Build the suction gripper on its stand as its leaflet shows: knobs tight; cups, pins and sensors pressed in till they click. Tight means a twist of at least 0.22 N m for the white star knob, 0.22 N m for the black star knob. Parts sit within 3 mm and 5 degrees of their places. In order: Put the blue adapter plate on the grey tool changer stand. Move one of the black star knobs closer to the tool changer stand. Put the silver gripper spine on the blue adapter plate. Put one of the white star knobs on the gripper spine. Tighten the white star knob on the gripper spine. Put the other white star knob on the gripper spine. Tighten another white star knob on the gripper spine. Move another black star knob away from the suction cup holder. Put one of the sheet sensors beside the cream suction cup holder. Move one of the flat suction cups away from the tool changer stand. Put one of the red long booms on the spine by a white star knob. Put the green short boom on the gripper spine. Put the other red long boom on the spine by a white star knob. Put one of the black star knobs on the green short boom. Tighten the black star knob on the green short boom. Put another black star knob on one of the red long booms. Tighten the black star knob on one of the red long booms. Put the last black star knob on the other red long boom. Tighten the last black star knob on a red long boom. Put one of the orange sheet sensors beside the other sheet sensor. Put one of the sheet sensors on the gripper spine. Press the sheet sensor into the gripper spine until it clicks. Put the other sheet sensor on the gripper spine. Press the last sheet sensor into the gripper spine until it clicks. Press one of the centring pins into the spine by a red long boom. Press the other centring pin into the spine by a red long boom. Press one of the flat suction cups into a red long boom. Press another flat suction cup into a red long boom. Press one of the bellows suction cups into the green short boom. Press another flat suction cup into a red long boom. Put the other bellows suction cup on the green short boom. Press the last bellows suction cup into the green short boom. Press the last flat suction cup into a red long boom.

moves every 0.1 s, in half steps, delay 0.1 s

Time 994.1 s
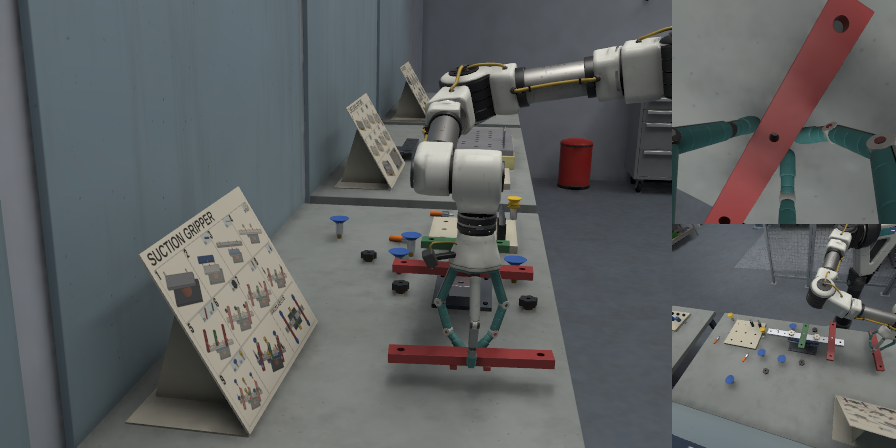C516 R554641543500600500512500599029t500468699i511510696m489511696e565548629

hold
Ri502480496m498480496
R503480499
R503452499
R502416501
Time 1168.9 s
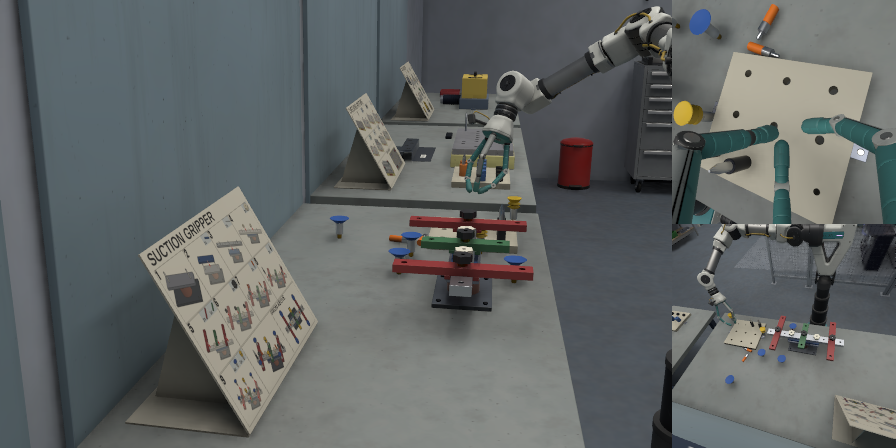C516 R593626759463586464537549579018t500487699i523513700m493501698e694524748

R493546425491476509500e496578503
R490546423493472510500
R484542420495468509500
R481538418498466508500e472564502
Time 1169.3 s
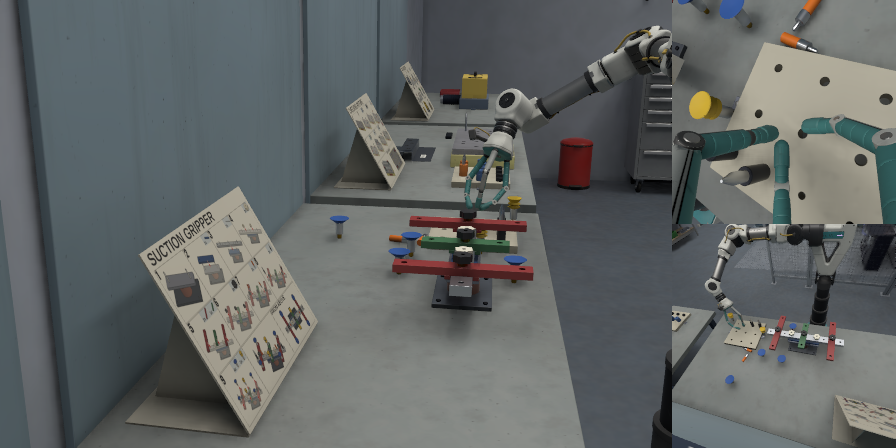C516 R592634746464581454523555580018t500487699i523513700m493501698e695535748

R475534418499466506500e464558500
R469530419499466506500e453552499
R465528419503464504500e443552498
R463522427506466501500e441542497
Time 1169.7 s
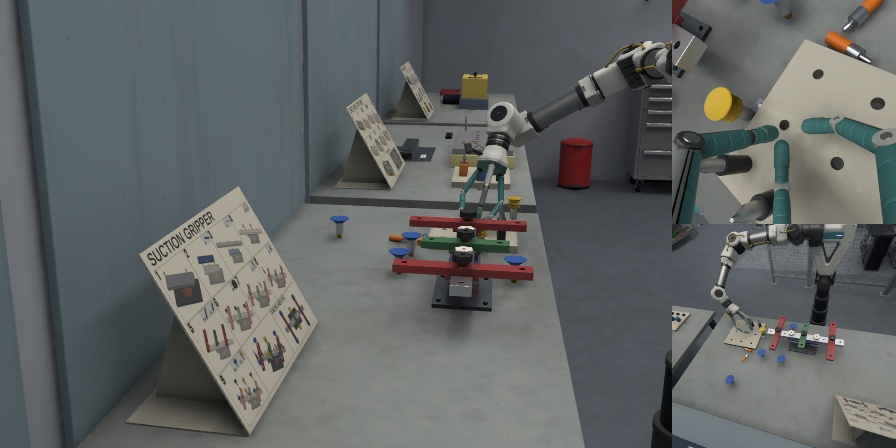C516 R589640732471579447506557582018t500487699i523513700m493501698e690544748

R465518437507470499500e439534496
R464512448511472496500e437524495
R462508456513474496500e433516495
R462504465516476495500e431510494
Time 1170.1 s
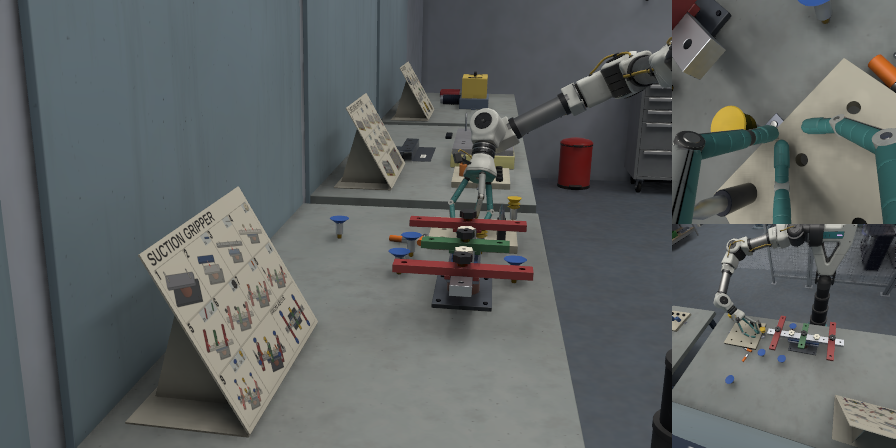C516 R583644722481582446491553584018t500487699i523513700m493501698e681550748

R462500474519478494500e434502493
R462496483522480493500e435498491
R463490493524484492500e435494491
R462486503526488493500e439488492
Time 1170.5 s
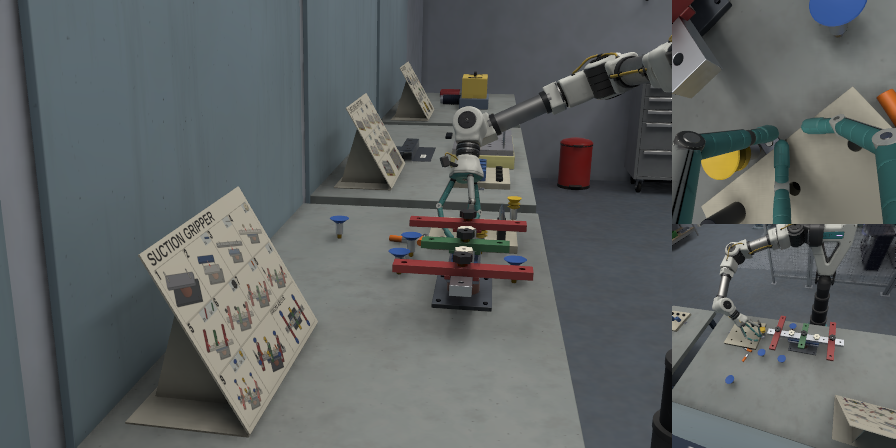C516 R577645719490588453482544588018t500487699i523513700m493501698e670550747

R461484514527490491500e440482490
R461480523529494492500
R463476533531500491500
R465472538531504491500
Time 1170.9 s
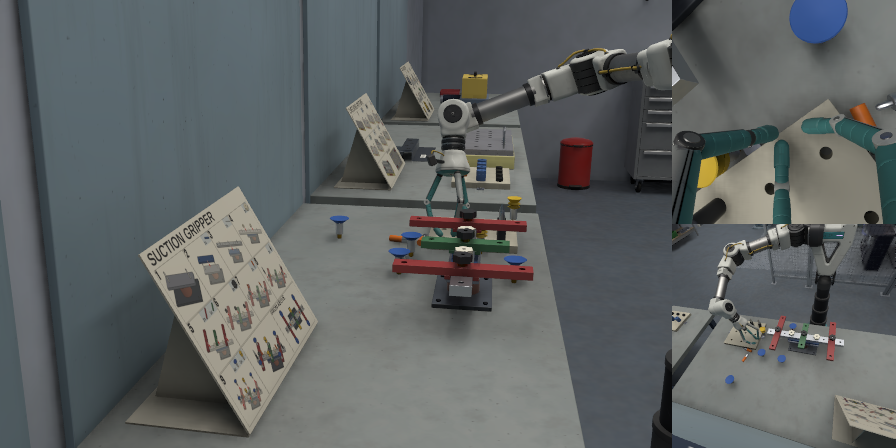C516 R571643723497594467479532593018t500487699i523513700m493501698e660548745

R466468541532506494500e452474489
R467468544530508495500
R470466541529508497500
R476468539527510496500
